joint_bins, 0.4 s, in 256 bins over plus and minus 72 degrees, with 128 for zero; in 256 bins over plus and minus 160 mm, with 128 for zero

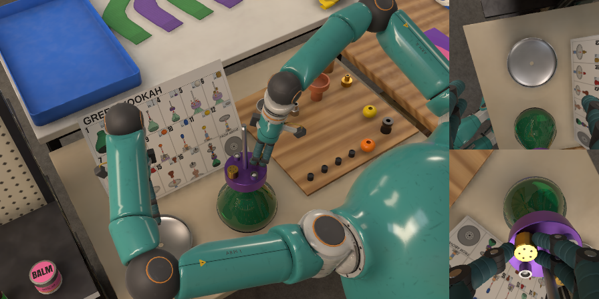R joints 145 36 -86 106 -77 72 148, 411 107 212, 18 16 -97, -67 74 0, 19, tips 0 -18 145, 12 17 146, -12 18 147. L joints 131 103 -81 103 -70 103 10, 453 404 273, 1 0 -100, 93 -36 0, 126, tips 0 75 145, 12 -74 147, -12 -74 147. Torso joints 348. Base. Camera -228 661 1231, 53 -37 -76, -63 -78 -5

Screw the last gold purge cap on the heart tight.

124 130 131 128 128 128 109 45 128 121 130 128 133 129 128 134 130 128 128 128 128 128 128 128 255 128 128 128 128 128 128 128 128 128 128 128 128 128
